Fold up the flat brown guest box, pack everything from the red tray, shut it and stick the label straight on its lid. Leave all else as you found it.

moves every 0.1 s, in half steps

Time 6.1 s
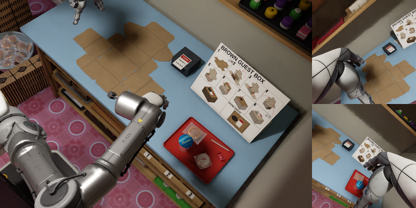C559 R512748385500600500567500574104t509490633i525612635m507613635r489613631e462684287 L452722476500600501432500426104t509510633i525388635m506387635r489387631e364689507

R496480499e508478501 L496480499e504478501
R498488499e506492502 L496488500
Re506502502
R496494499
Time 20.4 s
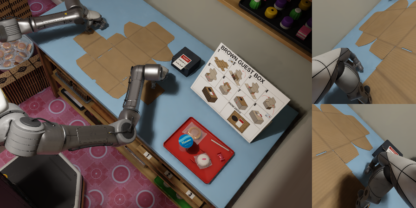C559 R528843485498600495547505588029t514519622i516582624m506547580r489543571e486790382 L439843569496600497415495448029t514481623i517419624m506453580r489457571e347787508

Rt500504502i501495499m500500499r500500499 Lt500497501i501505499m500500499r500500499
Rt500500499i500499500m501500500r501500500 Lt500500499i500501500m501500500r501500500
Rt500501499i500498500r501500500 Lt500499500i500501500r500500501
R499500499t500500498i499503500m500500501r500500501 L500498497t500500499i499497500m500500501r500500501
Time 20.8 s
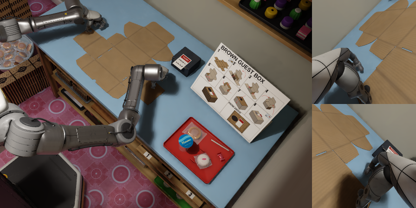C559 R528844485498600495547505588027t515520623i517579623m507547580r490543571e486790382 L439844569496600497415495448027t515480623i517421623m507453580r489457571e347787508

Ri500502500
R499498499 L500498497
hold
hold
R494510500 L494510497
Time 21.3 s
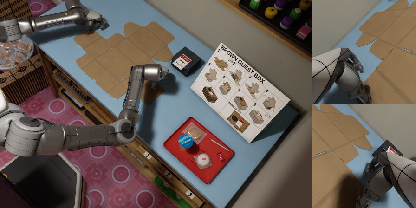C559 R528844485498600495548505588027t515520622i517581623m507547581r489543572e486790382 L440844569496600498415495448028t515480622i516419623m507453581r489457572e347787507

R492522500 L490522498
R493526498 L493526498
R494524497 L497522497
R496522496 L499520496
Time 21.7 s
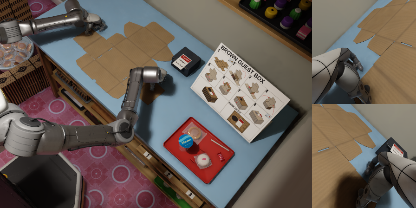C559 R527850485498600495547505588027t515520622i517581623m507547581r489543572e484792383 L438850569496600497415495448028t515480622i516418623m507453581r489457572e348789506

R497518497 L499516496
L497510497
Li500500501
hold
Ri500501502
Rt500500501 L496508496i500500502
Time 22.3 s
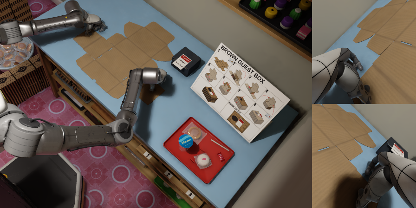C559 R527850485498600496548504588027t515520622i517581622m507547581r489543572e483792383 L439850569497600498415496448028t515480622i517419622m507453581r489457572e349789506

R493504490 L492502491
R486498483t500500501i499502503 L485498484
R477500472 L477498472i500502501
R467502465 L467500462499498501500i500502501
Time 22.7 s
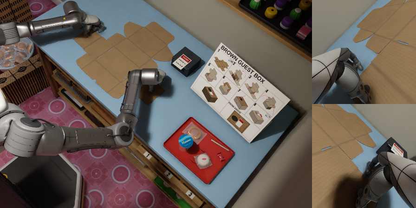C559 R525849483498600496548504588029t515520623i516584625m507547581r489543572e483794379 L436850567496600498415496448028t515480622i516418624m507453581r489457572e344791505

R460502455i500498500 L457500455
R456504451i500497500e501518449 L452500449
R452504446i500496499e499518443 L449502443i500501500
R448504442 L445502439
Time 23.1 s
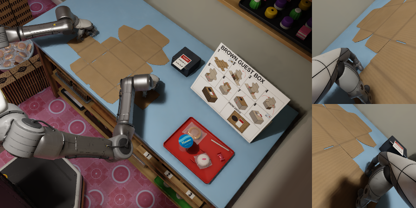C559 R516850474499600496548504588028t515520623i516582624m507547581r489543572e483799367 L427850557497600498415496447028t515480622i516419625m507453581r489457572e330797503

R445502436497498503500i500497499 L441502438497500503500i500501499
R442502436 L441502435
R444502438499498501500i500499500 L441500435
R446500441 L442500436499498501500e436510478
